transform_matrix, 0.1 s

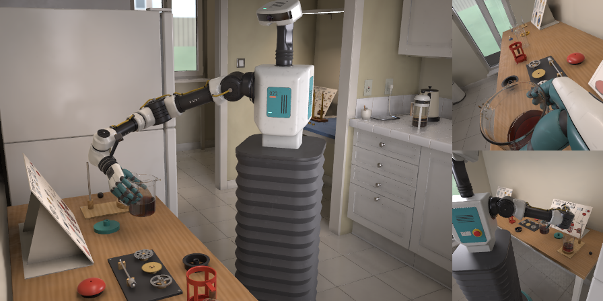R 352 -418 154, -23 78 -58, 96 28 0, 89, tips 13 -6 124, 20 100 126, 4 95 126, -13 93 121, -28 95 107. Base. Camera 1658 289 686, -92 -29 -26, -30 96 1
matrix: -0.159 0.961 -0.227 0.352 0.555 0.277 0.785 -0.418 0.817 -0.002 -0.577 0.154; gripper: 0.089; thumb: 0.013 -0.006 0.124; index: 0.020 0.100 0.126; middle: 0.004 0.095 0.126; ring: -0.013 0.093 0.121; little: -0.028 0.095 0.107
base: 0.000 0.000 0.000

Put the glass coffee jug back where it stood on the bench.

matrix: -0.158 0.961 -0.227 0.352 0.555 0.277 0.785 -0.419 0.817 -0.002 -0.577 0.155; gripper: 0.074; thumb: 0.018 0.030 0.125; index: 0.020 0.083 0.128; middle: 0.004 0.090 0.126
base: -0.013 -0.029 0.069
